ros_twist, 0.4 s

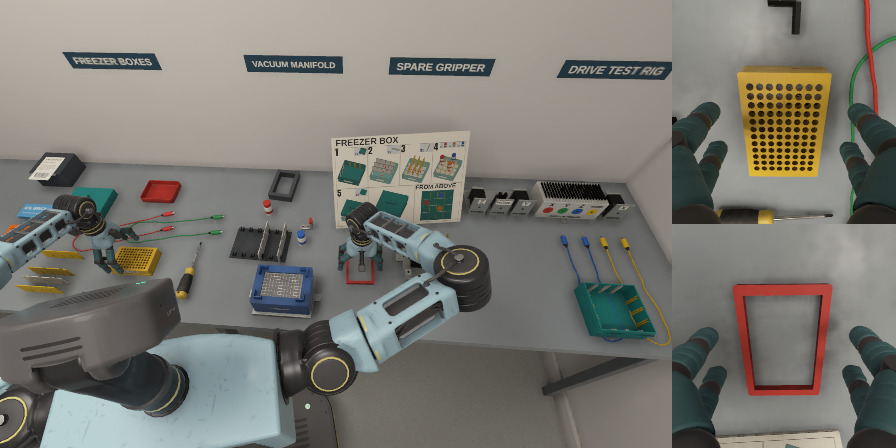R 400 -379 41, 0 0 -100, 21 98 0, 103, tips 19 -59 131, 19 59 131, -19 60 131, -19 -59 131. L 564 331 65, 0 1 -100, 97 -25 0, 100, tips 19 58 131, 19 -58 131, -19 -58 131, -19 58 131. Base. Camera -80 -239 943, 57 -9 -82, -18 -98 -3

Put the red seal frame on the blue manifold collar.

right_twist: {linear: {x: 0.000, y: -0.002, z: -0.058}, angular: {x: 0.00, y: 0.00, z: 0.00}}
right_gripper: {position: 0.101}
right_thumb: {thumb_x: 0.000, thumb_y: 0.008, thumb_z: 0.000}
right_index: {index_x: 0.000, index_y: -0.007, index_z: 0.000}
right_middle: {middle_x: 0.000, middle_y: -0.008, middle_z: 0.001}
right_ring: {ring_x: 0.000, ring_y: 0.008, ring_z: 0.001}
left_twist: {linear: {x: 0.000, y: 0.000, z: 0.000}, angular: {x: 0.00, y: 0.00, z: 0.00}}
left_gripper: {position: 0.100}
left_thumb: {thumb_x: 0.000, thumb_y: 0.000, thumb_z: 0.000}
left_index: {index_x: 0.000, index_y: 0.000, index_z: 0.000}
left_middle: {middle_x: 0.000, middle_y: 0.000, middle_z: 0.000}
left_ring: {ring_x: 0.000, ring_y: 0.000, ring_z: 0.000}
cmd_vel: {linear: {x: 0.000, y: 0.000}, angular: {z: 0.000}}
